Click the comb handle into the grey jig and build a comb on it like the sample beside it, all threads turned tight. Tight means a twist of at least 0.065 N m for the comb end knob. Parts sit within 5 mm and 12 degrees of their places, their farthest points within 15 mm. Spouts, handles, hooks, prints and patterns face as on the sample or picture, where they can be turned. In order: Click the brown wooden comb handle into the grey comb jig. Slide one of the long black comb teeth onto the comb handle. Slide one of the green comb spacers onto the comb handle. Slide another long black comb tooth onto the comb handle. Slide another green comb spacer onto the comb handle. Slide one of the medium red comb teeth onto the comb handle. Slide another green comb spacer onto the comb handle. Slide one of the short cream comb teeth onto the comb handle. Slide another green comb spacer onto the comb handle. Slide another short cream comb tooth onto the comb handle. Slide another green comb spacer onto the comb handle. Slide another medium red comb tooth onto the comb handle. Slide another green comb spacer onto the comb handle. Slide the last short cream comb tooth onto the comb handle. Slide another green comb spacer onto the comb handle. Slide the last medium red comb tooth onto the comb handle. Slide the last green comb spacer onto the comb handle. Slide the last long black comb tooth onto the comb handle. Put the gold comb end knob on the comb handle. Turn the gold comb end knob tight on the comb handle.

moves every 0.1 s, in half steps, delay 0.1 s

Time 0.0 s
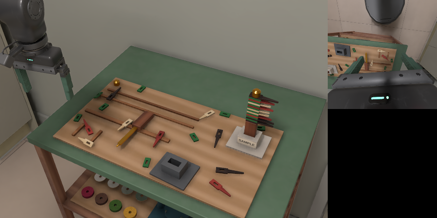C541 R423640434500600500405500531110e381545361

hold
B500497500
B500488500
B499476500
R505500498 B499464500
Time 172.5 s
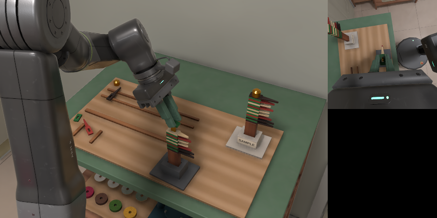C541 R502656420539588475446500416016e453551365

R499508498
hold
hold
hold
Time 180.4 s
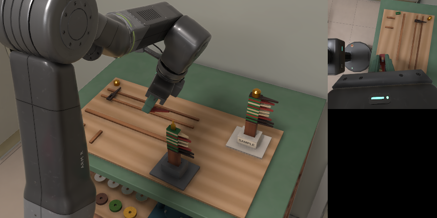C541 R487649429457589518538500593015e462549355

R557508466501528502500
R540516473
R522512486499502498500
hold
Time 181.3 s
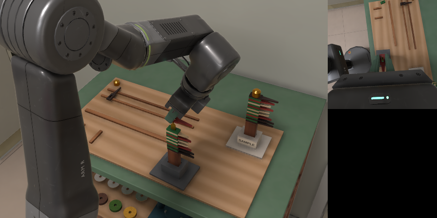C541 R499651422461588526554500584015e465549353

hold
hold
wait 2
R497502499
R497504499
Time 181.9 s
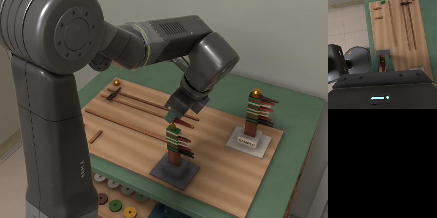C541 R499652422461588526554500584015e464549353

R500508500
R500508500
R499508498
R499508498
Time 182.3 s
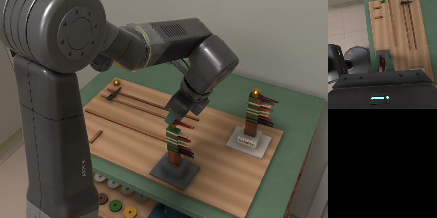C541 R499653422460588526554500584015e465549354

R499510498
R497510499
R497508499
R499508498
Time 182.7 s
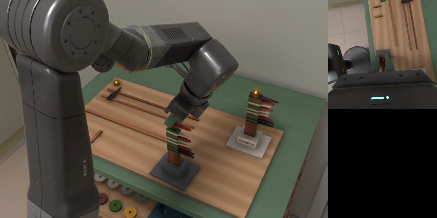C541 R499656422460588526554500584015e466549355

R500508500
R498508501
R497508499
R499508498
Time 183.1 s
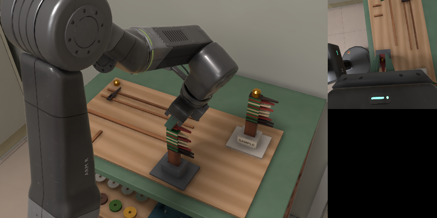C541 R499658422461588526554500584015e467550356

R499508498
R499506498500500500510
R497504499500500500509
hold
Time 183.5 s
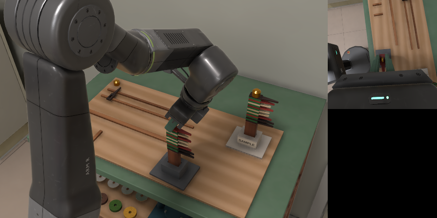C541 R499659422460588526554500584026e467550357

hold
hold
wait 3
R498470501
R490448507
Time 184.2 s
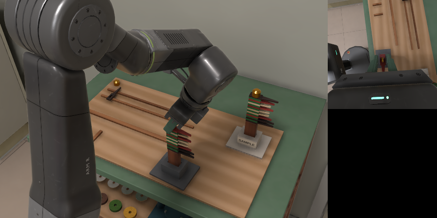C541 R499659422460588526554500584024e466550356

R458470528500498500500
R426508551500494500519
R412530564500492500500
R411538564500490500500
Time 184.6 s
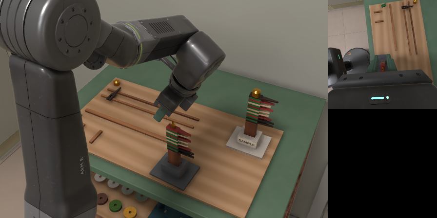C541 R488655430460588524552500586024e462549358

R412542562500488500500
R412542562501488502500
R412542562503490501500
R412542564502490499500
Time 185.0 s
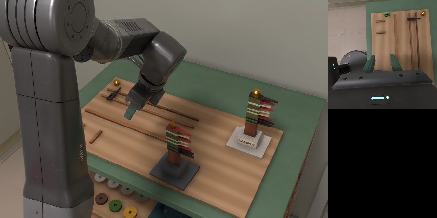C541 R468664445458588520544500590043e459553371

R412540564500490500500
R412540564501490502500
R412542562503488501500
R412542562502488499500
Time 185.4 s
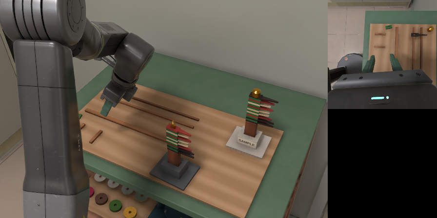C541 R449674459456588517537500593043e452559385

R414540563500490500500
R414542563501490502500
R419548558501492502500
R425550552502494499500
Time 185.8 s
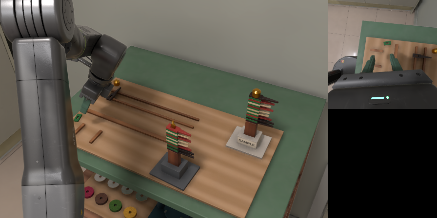C541 R429684473455588513529500596043e444569399

R448550536502496499500
R471544519
R491524509
hold
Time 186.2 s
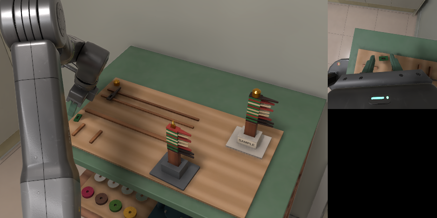C541 R419694480455589512526500597043e439576407

R503498497
hold
hold
hold
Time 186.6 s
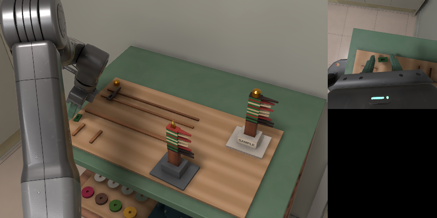C541 R419694480455589512526500596043e439576407

R503498497
hold
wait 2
R504514498
R504530498
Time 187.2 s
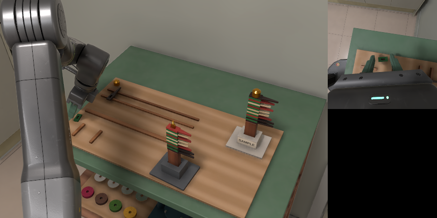C541 R420695480455589512526500596043e439577407

R504532498
R501524497
R501512497
hold
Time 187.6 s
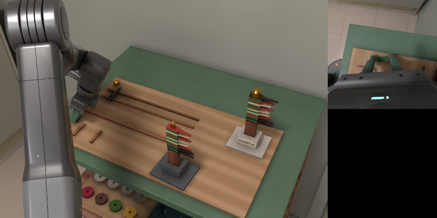C541 R420701480455589512526500596043e439580410

hold
R501498497501500502460
R501498497501500502460
R501498497500500500460
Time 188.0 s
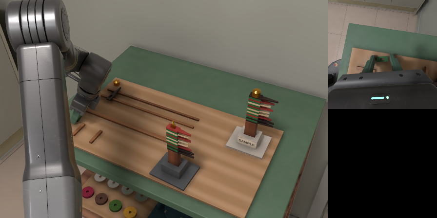C541 R420701480455588513526500596043e440580410

hold
R502498499500500500467
R502498499
hold
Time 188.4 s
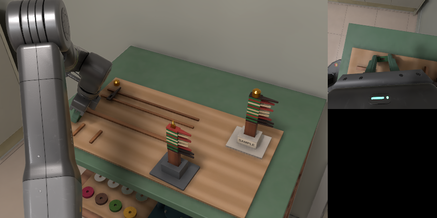C541 R420701480455588512526500596032e440580410

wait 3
R512468488500498500500
R529440476500494500500
R554426458500482500500
R574428440500468500500
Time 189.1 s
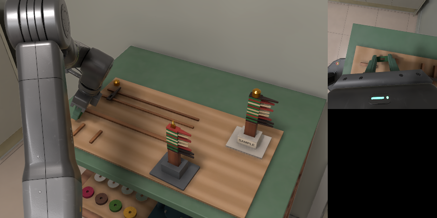C541 R425693477454588511523500597032e444573404

R589432429500458500500
R593438425500450500500
R593440425498448501500
R593440425497448499500
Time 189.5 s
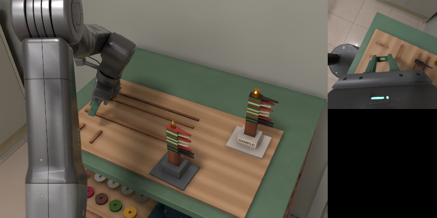C541 R444679462453588496490499599032e453566394

R596440426499448498500
R596440426500446500500
R596440426498446501500
R596440426497448499500
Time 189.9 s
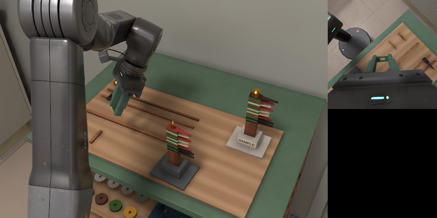C541 R465665446458588479452499588032e460561386

R598442425499448498500
R596442426499448498500
R593450429497456499500
R588462436498468501500
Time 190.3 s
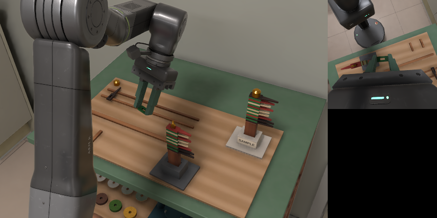C541 R486653430470589465423499564032e464557378

R571488448500480500500
R549510463
R524512480
R507504492
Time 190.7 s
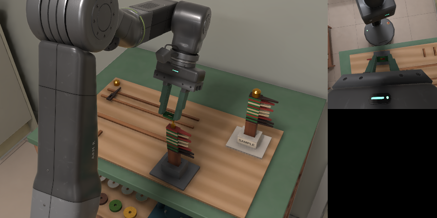C541 R500651420474588461416499555032e468557376

hold
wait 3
R497498499
R496498500
hold
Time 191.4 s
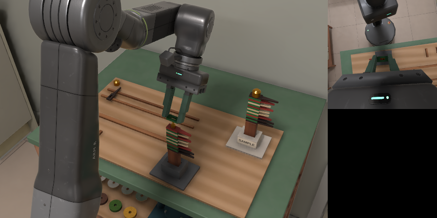C541 R500651420474588461416500554032e467557376

hold
hold
R498500496
R498502496
R499504498
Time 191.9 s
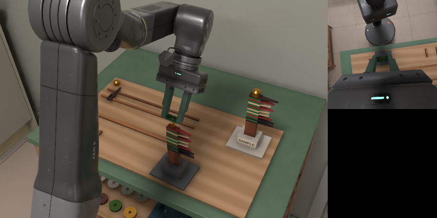C541 R499652420474588461416500554032e467557376

R499508498
R499510498
R499510498
R499510498
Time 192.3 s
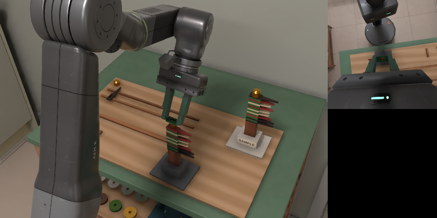C541 R500654420474588461416500554032e468557377

R499508498
R499508498
R499510498
R499510498
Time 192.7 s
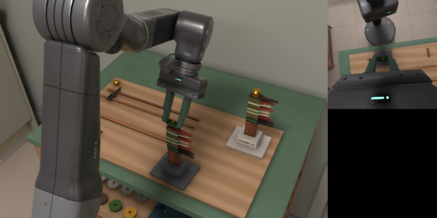C541 R500656420474588461416500554032e468558378

R498510496
R497506497500500500510
R497502499500500500509
R499500498
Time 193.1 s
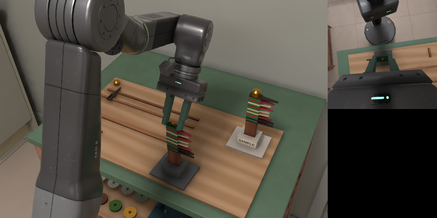C541 R499658420474588461416500554032e468558378

hold
hold
hold
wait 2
R496470502
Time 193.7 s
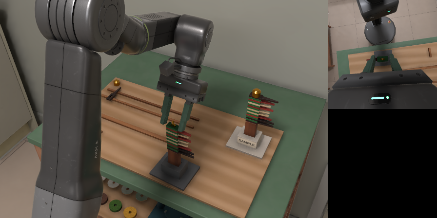C541 R500658420474588461416500554041e469558378

R491442509
R474436536
R455448566502498499500
R444474589503498497500
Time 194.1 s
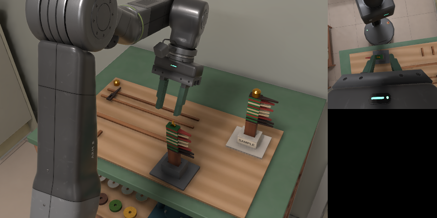C541 R494646428475589461416500554041e465557378

R438494596506498495486
R435506599509498496500
R435506599509498496500
R437508599509498496500
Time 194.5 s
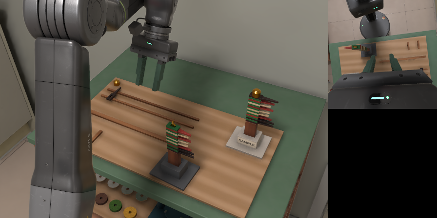C541 R480646451479591465415500552040e460563389

R437508599509498496500
R437508599509498496500
R437510599509498496500
R437510599509498496500
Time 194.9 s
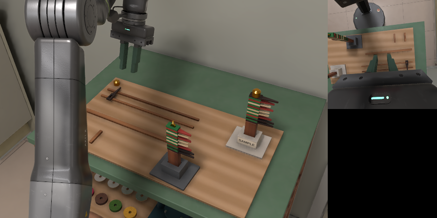C541 R466648473483594470414501551027e453572402

R438510600509498496500
R440512600509498496500
R442522594510498498500
R450550579508500499500
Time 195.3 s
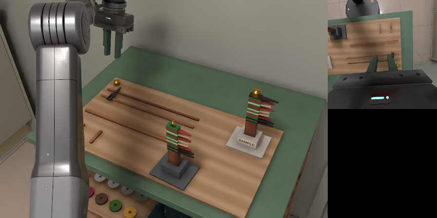C541 R453651495486596476413500549027e446588417

R463578563505500498500
R477600537
R491612515
R500612500
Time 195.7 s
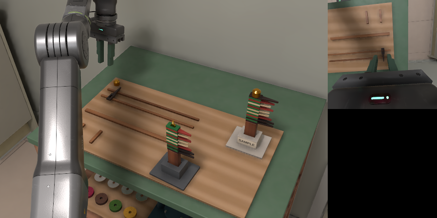C541 R447672505488597478413500549027e443602426

R501608497
R501588497
R501562497
R503530497
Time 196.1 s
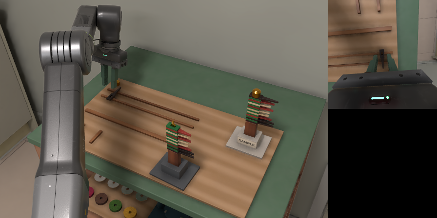C541 R447693505488597478413500549027e442608429

hold
hold
hold
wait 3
R504496498
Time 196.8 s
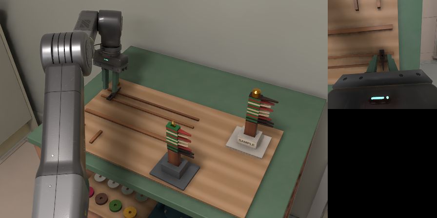C541 R447693504488597478413500549027e443608429

hold
hold
hold
R501516497
R501530497
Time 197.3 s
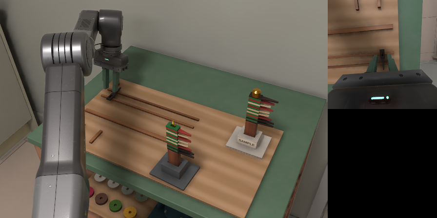C541 R447693505488597478413500549027e443609429

R501532497
R501524497
R501514497
hold
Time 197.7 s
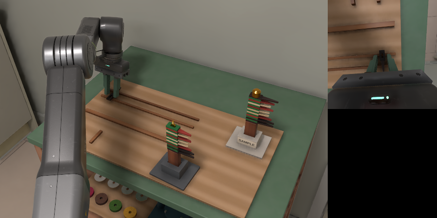C541 R447700505488597478413500549027e443612431

hold
R501496497500500500473
hold
R501498497
hold
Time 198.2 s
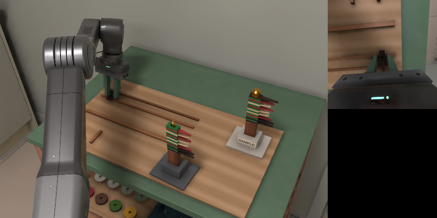C541 R447700504488597478413500549027e443612431

hold
hold
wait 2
R505472491
R511446482500502500500
